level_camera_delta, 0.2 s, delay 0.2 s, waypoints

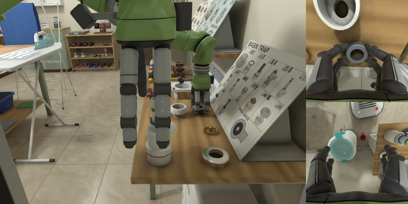R -8 129 278, 0 100 0, 5 0 100, 126, tips 18 -74 147, 18 74 147, -18 74 147, -18 -74 147. L 175 377 792, 0 100 0, -1 0 100, 33, tips 20 24 146, 18 -25 146, -18 -24 146, -18 25 146. Base. Camera 394, -1 40 92, 100 3 0

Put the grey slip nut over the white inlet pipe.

R500500499500500500500 L490468483500488500485t499483494i500528490m500527489r500471489 B501499500
